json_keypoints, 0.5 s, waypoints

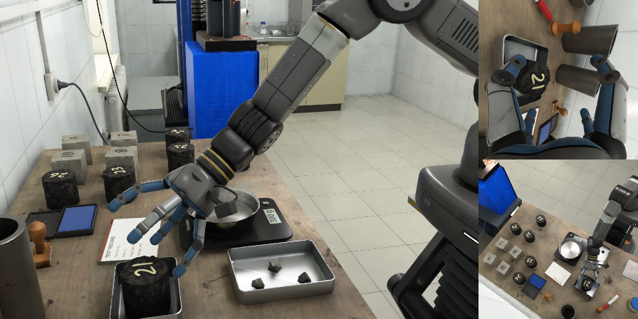R 612 14 129, 76 26 -60, 63 -53 56, 120, tips 0 -67 123, 67 0 123, 0 67 123, -67 0 123. Camera 585 565 475, -18 -91 -38, -98 19 0
{"arm": {"points": [520.9, -17.5, 201.6, 567.5, 50.9, 90.1, 655.7, -23.8, 168.9], "thumb": [0.0, -66.7, 122.8], "index": [66.6, 0.0, 123.4], "middle": [0.0, 66.6, 123.4], "ring": [-66.6, 0.0, 123.4]}}

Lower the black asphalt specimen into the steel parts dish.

{"arm": {"points": [547.6, -10.0, 169.4, 594.6, 58.3, 57.9, 682.5, -16.4, 137.0], "index": [66.3, 0.0, 122.7], "middle": [0.0, 66.3, 122.7], "ring": [-66.3, 0.0, 122.7]}}
